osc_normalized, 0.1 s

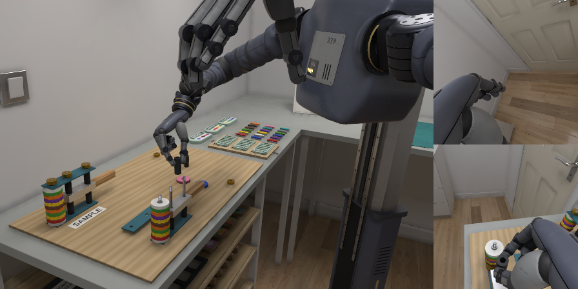R 450 -92 1053, -14 48 -87, 96 28 0, 4, tips 15 33 124, 16 60 125, 7 45 63, -10 42 56, -22 42 51. L 480 414 1362, 0 0 -100, -100 0 0, 96, tips 15 12 123, 21 -106 124, 4 -106 125, -13 -107 122, -28 -104 102. Camera 623 767 1423, -29 -89 -35, -96 29 4

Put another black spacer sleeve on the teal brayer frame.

[0.030, 0.021, -0.027, -0.004, -0.003, -0.028, 1.00, 0.000, 0.000, 0.000, 0.000, 0.000, 0.000, 0.000, 0.000, 0.000, 0.000, 0.000, 0.000, 0.000, 0.000, 0.000, 0.000, 0.000, 0.000, 0.000, 0.000, 0.000, -1.00, 0.000, 0.000, 0.000, 0.000, 0.000, 0.000, 0.000, 0.000, 0.000, 0.000, 0.000, 0.000, 0.000, 0.000, 0.000]
